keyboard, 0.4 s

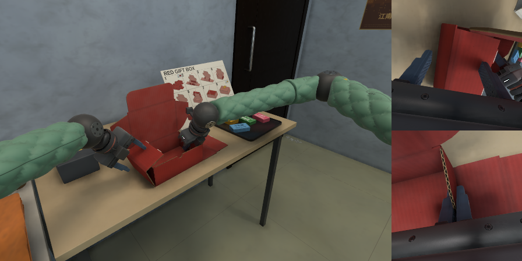R -45 465 753, -35 84 40, 75 0 66, 2. L -211 405 596, 35 76 55, 59 -63 50, 78. Base. Camera 485, -1 46 89, 100 2 0

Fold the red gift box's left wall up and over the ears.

R> x2 L> d20 f5 w23 k3 q2 j8 x20
